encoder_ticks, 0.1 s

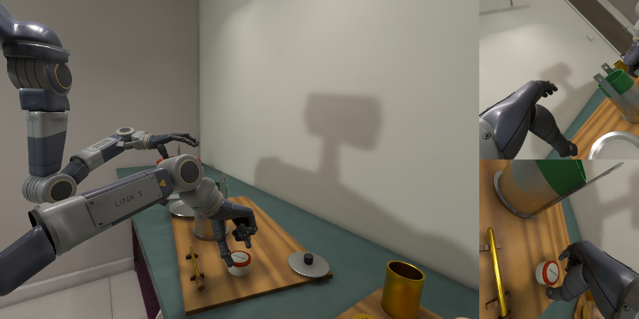R joints 22 28 -60 86 8 -60 -9, 547 -46 59, 27 -26 -93, 72 70 2, 42, tips 15 8 125, 16 86 125, 6 43 74, -10 40 66, -21 39 60. L joints 81 2 -24 108 82 -82 -75, 429 336 212, 70 -23 -68, -60 33 -73, 96, tips 15 18 119, 21 -112 120, 4 -113 122, -13 -113 118, -28 -110 98. Torso joints 614. Base. Camera 427 -509 360, 24 95 -18, 97 -24 2
2296,2368,1365,3026,2135,1369,1950,42,15,8,125,16,86,125,6,43,74,-10,40,66,-21,39,60,2969,2067,1781,3272,2982,1110,1191,96,15,18,119,21,-112,120,4,-113,122,-13,-113,118,-28,-110,98,614,0,0,2048

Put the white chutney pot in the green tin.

2297,2357,1362,3010,2127,1393,1948,42,15,8,125,16,86,125,6,43,74,-10,41,66,-21,39,60,2969,2067,1781,3272,2982,1110,1191,96,15,18,119,22,-112,120,4,-113,122,-13,-113,118,-28,-111,98,614,0,0,2048
